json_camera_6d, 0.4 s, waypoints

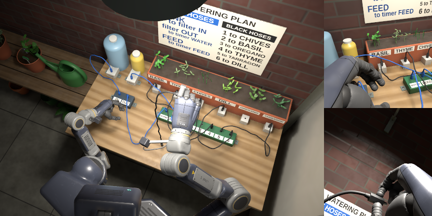R 67 -50 957, 13 -61 78, 14 -77 -62, 1, tips 17 35 106, 19 57 108, 6 45 63, -10 43 56, -22 42 51. L -204 26 1426, 60 36 71, -28 93 -24, 28, tips 15 -25 124, 24 -68 125, 6 -68 125, -9 -40 66, -21 -39 59. Base. Camera 2372, -2 -42 -91
{"right": {"position": [0.067, -0.050, 0.957], "rotation": [-0.981, -0.192, 0.017, 0.141, -0.772, -0.620], "gripper": 0.001, "thumb": [0.017, 0.035, 0.106], "index": [0.019, 0.057, 0.108], "middle": [0.006, 0.045, 0.063], "ring": [-0.010, 0.043, 0.056], "little": [-0.022, 0.042, 0.051]}, "left": {"position": [-0.204, 0.026, 1.426], "rotation": [0.746, 0.055, -0.664, -0.279, 0.931, -0.236], "gripper": 0.028, "thumb": [0.015, -0.025, 0.124], "index": [0.024, -0.068, 0.125], "middle": [0.006, -0.068, 0.125], "ring": [-0.009, -0.040, 0.066], "little": [-0.021, -0.039, 0.059]}, "base": [0.000, 0.000, 0.000]}

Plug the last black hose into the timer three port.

{"right": {"position": [0.067, -0.050, 0.956], "rotation": [-0.981, -0.192, 0.016, 0.141, -0.772, -0.620], "gripper": 0.000, "thumb": [0.019, 0.041, 0.104], "index": [0.020, 0.050, 0.104], "middle": [0.006, 0.044, 0.063], "ring": [-0.010, 0.043, 0.056], "little": [-0.021, 0.041, 0.051]}, "left": {"position": [-0.204, 0.026, 1.426], "rotation": [0.747, 0.056, -0.663, -0.279, 0.931, -0.236], "gripper": 0.028, "thumb": [0.015, -0.025, 0.124], "index": [0.024, -0.068, 0.125], "middle": [0.006, -0.068, 0.125], "ring": [-0.010, -0.040, 0.065], "little": [-0.021, -0.039, 0.059]}, "base": [0.000, 0.000, 0.000]}
